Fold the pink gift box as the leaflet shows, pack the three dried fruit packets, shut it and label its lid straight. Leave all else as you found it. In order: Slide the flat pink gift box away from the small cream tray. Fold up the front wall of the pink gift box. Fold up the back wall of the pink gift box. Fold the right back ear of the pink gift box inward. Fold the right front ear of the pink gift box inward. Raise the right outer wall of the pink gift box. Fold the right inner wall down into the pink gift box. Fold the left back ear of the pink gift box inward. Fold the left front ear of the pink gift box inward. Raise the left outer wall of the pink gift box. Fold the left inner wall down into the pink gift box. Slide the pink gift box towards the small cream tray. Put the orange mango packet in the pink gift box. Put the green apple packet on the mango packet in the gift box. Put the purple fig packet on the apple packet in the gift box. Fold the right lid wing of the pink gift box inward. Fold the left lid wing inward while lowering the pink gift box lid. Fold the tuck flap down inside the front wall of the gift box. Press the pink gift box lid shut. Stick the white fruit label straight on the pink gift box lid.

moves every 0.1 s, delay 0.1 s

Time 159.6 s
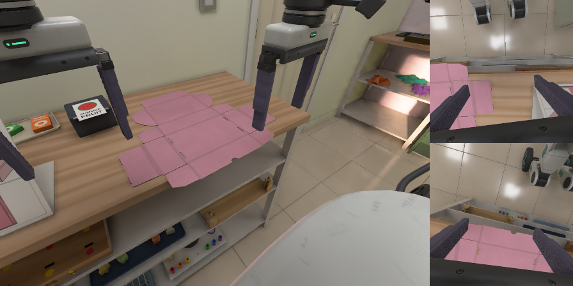C540 R538553342500600500422500437128e604502311 L450549308500600500423500437128e418494242 E460540

hold
R500498500 L500498500
R500493500e500493500 L500493500e500493500
R500486500e500485500 L500486500e500485500
R500479500e500480500 L500479500e500480500
R500475500e499477499 L500475500e501478500
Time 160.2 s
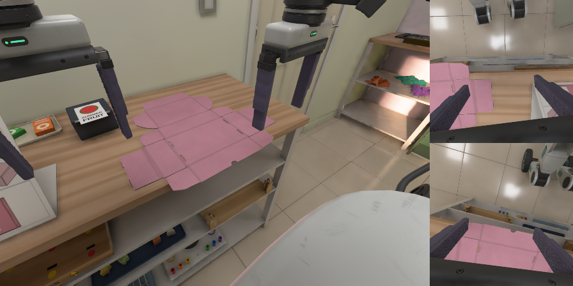C540 R538553342500600500422500437128e604502310 L450548308500600500423500437128e418495242 E460540

R500475500e499477499 L500475500e501478500
R500478500e500479500 L500478500e500479500
R500479500e500479500 L500479500e500479500
R500480500e500479500 L500480500e500479500
R500479500e500479500 L500479500e500479500
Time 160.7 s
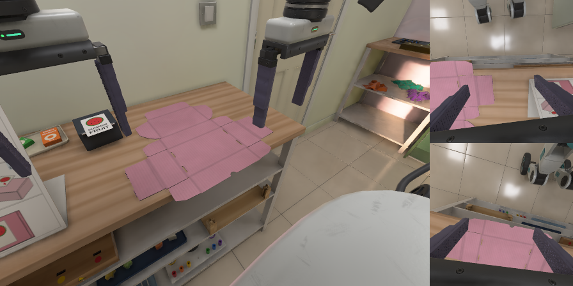C540 R538551342500600500422500437128e604502310 L450547308500600500423500437128e419495242 E460540

R500479500e500479500 L500479500e500479500
R500480500e500480500 L500480500e500479500
R500481500e500480500 L500481500e500480500
R500481500e500481500 L500481500e500480500
R500484500e501482501 L500484500e499482500
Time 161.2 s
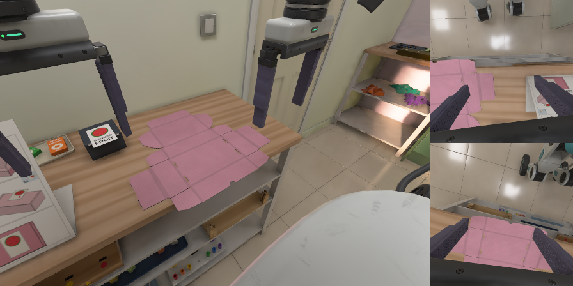C540 R538551342500600500422500437128e604501310 L450547308500600500423500437128e419494242 E460540

R500490500e501487501 L500490500e497486500
hold
hold
hold
hold
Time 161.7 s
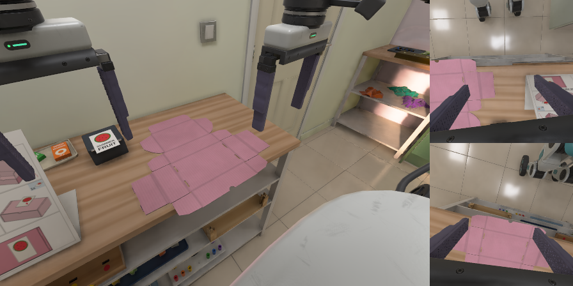C540 R538553342500600500422500437128e604502311 L450549308500600500423500437128e418495242 E460540

hold
E505501
E525503
E557506
E591509
E615511
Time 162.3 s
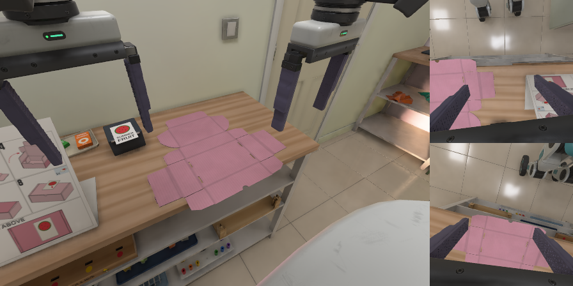C541 R553553336500600500414500448128e614501296 L462548315500600500415500448128e420494253 E468541

E625513
E617512
E592510
E557506
hold
